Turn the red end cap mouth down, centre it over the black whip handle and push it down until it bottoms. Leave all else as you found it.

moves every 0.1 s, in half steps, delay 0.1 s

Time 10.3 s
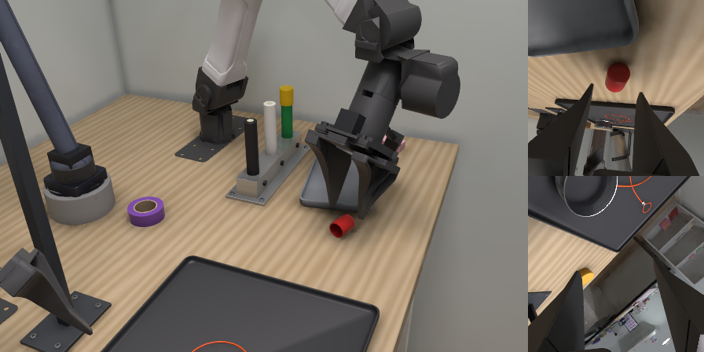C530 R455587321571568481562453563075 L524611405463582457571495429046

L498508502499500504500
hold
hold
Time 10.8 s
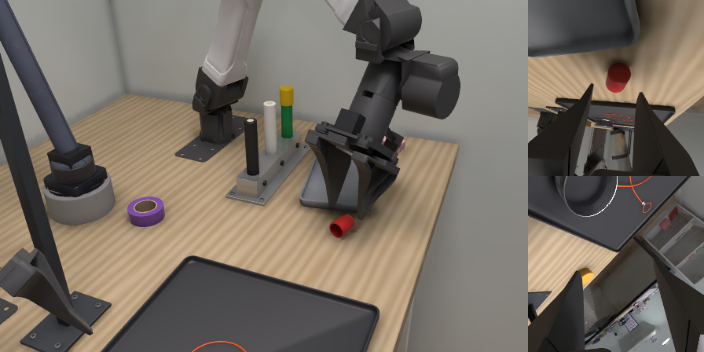C530 R455587321571568481562453563075 L524611405462582457571495430046

L485546490
L485538490
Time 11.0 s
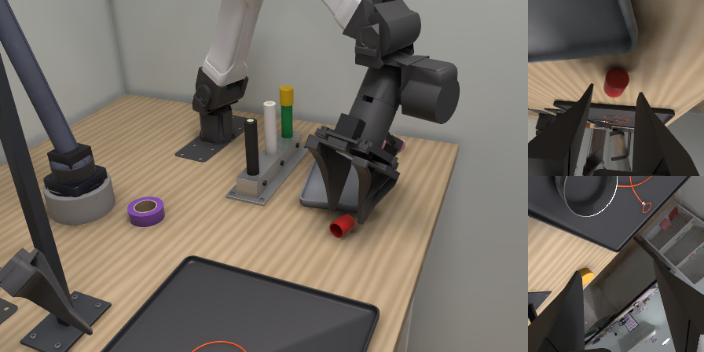C530 R455587321571568481562453563075 L524614405462582457571496430042

L487526494
hold
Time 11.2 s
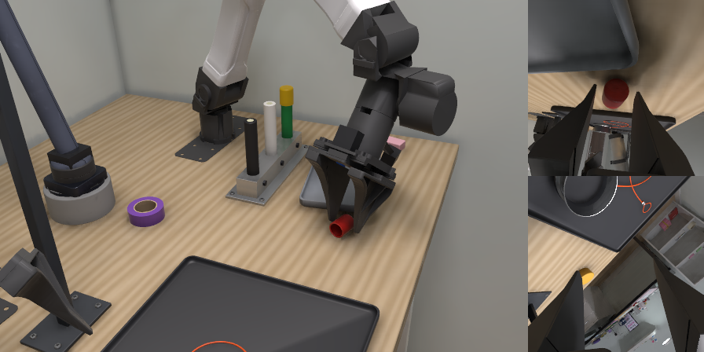C530 R455587321571568481562453563075 L523617404462582457571496430040

hold
L494510499499500504460
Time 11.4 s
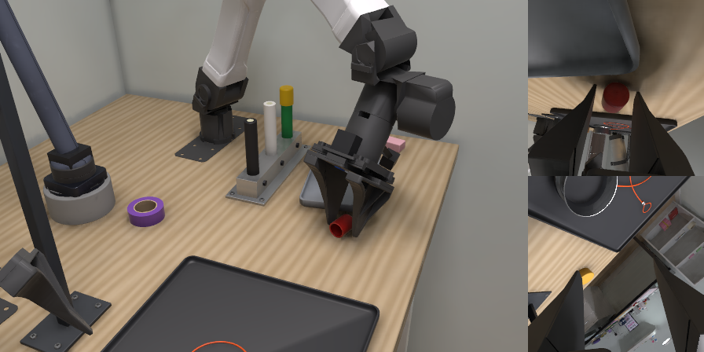C530 R455587321571568481562453563075 L523618403462582457571496430040

hold
hold
